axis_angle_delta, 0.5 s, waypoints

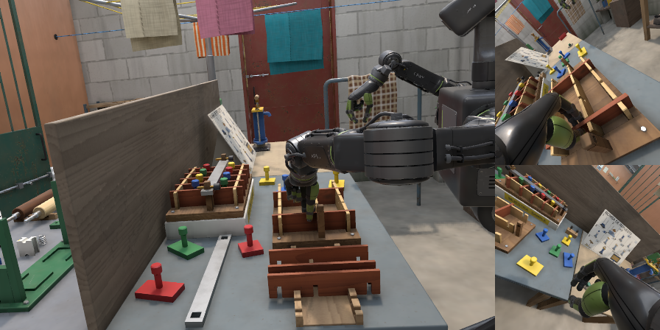R 302 -452 214, 0 0 -100, 100 0 0, 15, tips 15 32 124, 24 62 126, 6 62 126, -10 40 66, -22 39 60. L 432 100 64, 3 -4 -100, -21 98 -4, 3, tips 14 -37 124, 23 -55 126, 6 -56 125, -10 -43 56, -22 -42 51. Base. Camera 304 1047 436, 27 -93 -24, -96 -26 -9

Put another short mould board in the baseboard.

right position: 0.0 0.0 0.0; gripper: 1.5; thumb: 0.0 0.0 0.0; index: 0.0 0.0 0.0; ring: 0.0 0.0 0.0; little: 0.0 0.0 0.0
left position: 0.0 0.0 -0.1; gripper: 1.5; thumb: 0.0 0.5 0.0; index: 0.0 -0.6 0.0; middle: 0.0 -0.6 0.0; ring: 0.0 0.1 0.1; little: 0.1 0.1 0.1
base: 0.0 0.0 0.0
